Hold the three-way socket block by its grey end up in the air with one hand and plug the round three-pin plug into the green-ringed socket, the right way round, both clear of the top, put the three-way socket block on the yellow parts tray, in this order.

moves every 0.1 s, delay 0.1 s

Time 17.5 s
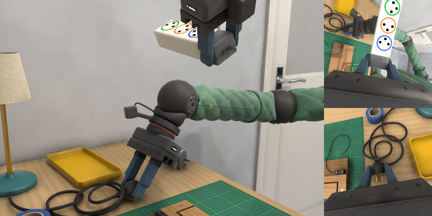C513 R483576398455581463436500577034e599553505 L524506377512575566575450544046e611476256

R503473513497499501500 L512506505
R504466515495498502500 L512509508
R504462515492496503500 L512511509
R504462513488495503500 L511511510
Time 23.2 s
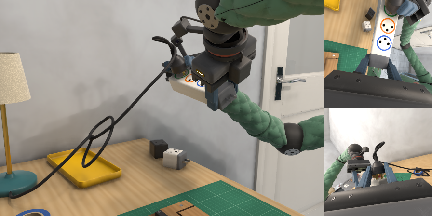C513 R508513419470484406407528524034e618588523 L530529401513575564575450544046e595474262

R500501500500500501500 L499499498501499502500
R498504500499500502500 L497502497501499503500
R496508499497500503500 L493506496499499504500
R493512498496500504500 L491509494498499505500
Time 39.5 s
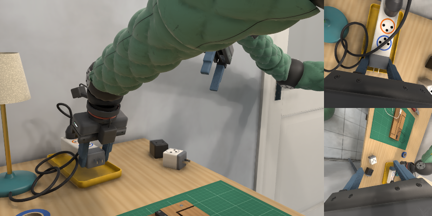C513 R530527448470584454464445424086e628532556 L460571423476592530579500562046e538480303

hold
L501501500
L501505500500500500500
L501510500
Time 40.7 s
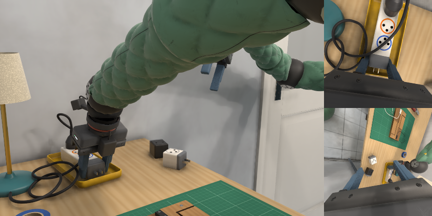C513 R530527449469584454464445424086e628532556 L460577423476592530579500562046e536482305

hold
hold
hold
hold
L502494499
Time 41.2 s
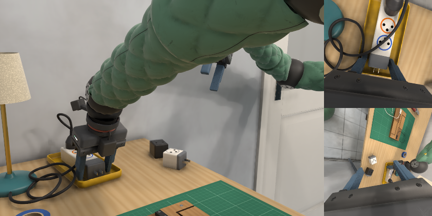C513 R530527449470584454464445424086e628532556 L460578423477593530579500562059e535482305

L503488498
L505481496
L507475495
L510470497
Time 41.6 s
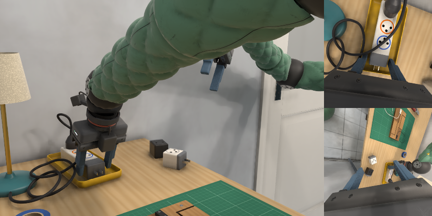C513 R530527449470584454464445424086e628532556 L461573422477593530579500562059e538480302

L514467502
L518466508
L521465512
L522465514
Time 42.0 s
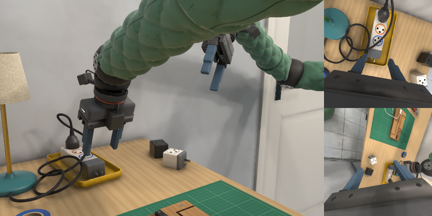C513 R530527449470584454464445424086e628532556 L467559424477593530579500562060e542474301

L521467514
L517474511
L511483507
L506491503
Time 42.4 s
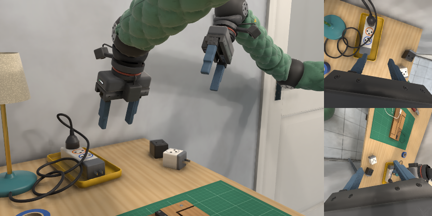C513 R530527449470584454464445424086e628532556 L474548429477593529579500562060e545468303

hold
hold
L502498500
hold
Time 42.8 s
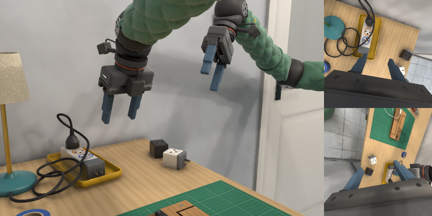C513 R530527449470584454464445424086e628532556 L475547429477593529579500562060e545468303

hold
L503498501
hold
L502498500
hold
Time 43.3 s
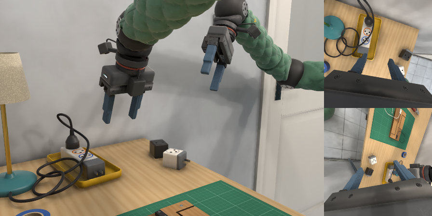C513 R530527449470584454464445424086e628532556 L475547430477593529579500562060e545467303

hold
hold
hold
hold
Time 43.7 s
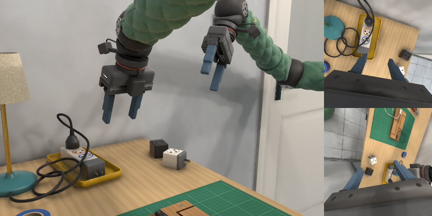C513 R530527449470584454464445424086e628532556 L475547430477593529579500562060e545467303

hold
hold
hold
hold
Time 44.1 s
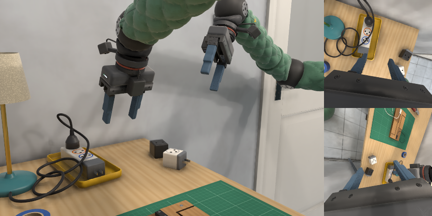C513 R530527449470584454464445424086e628532556 L475547430477593529579500562060e545467303

done
